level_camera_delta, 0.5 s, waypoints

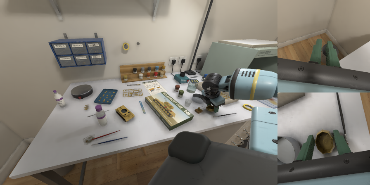R 455 419 438, 45 89 9, 17 1 -98, 44. L -476 265 42, -82 42 39, 43 0 90, 11. Base. Head -45 35. Camera 447, 0 57 82, 100 0 0

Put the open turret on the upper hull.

R501368499500500500494 L500500500 B500500500 E501500
